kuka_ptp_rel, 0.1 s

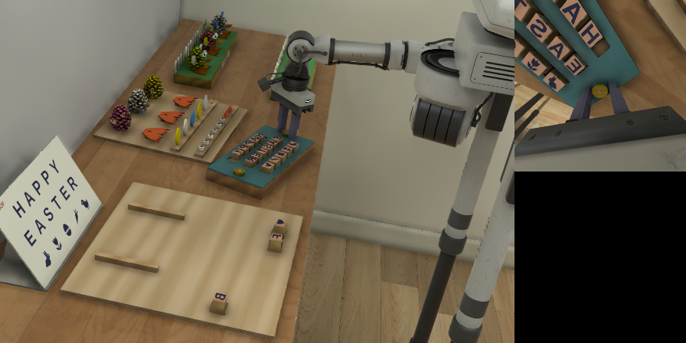R joints 105 88 -95 109 -94 86 -42, 543 -368 844, 0 0 -100, 72 -70 0, 32. Torso joints 630. Base. Camera 466 1363 1661, 7 -88 -48, -98 -15 13

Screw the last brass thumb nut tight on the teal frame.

PTP_REL {A1 0.00, A2 0.02, A3 -0.01, A4 0.01, A5 -0.01, A6 0.00, A7 -0.15}
GRIP(18.8)
